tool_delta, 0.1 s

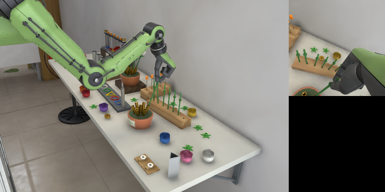R 73 427 1016, -28 96 -1, 89 27 36, 0, tips 16 40 125, 16 55 125, 7 45 63, -10 43 56. Base. Camera 1492, 1 45 89, 100 -2 0

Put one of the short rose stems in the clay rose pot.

R501500506500500500501t502512496i502489496r500499500
